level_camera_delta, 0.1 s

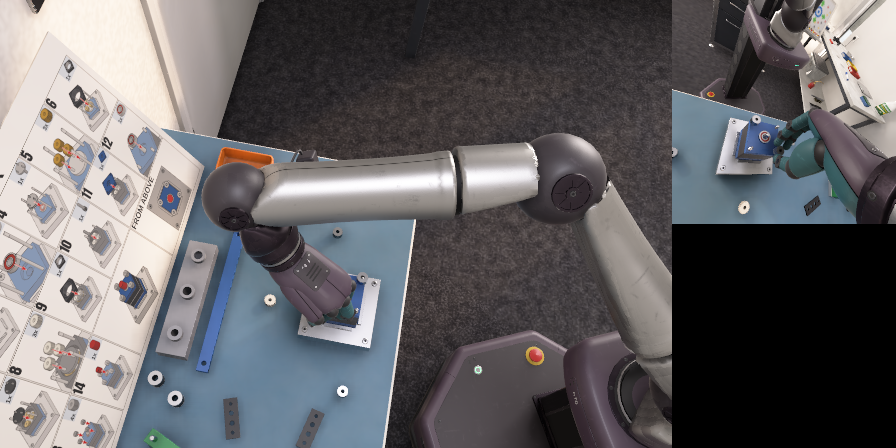R 29 813 263, 0 100 0, 84 0 -54, 11, tips 14 33 124, 25 58 126, 7 61 125, -10 42 56, -22 42 51. Base. Camera 925, 5 91 42, 100 -6 0

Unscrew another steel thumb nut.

R501490500500550500505t500498500i500504500m500502500r500500500l500500500 B500500500
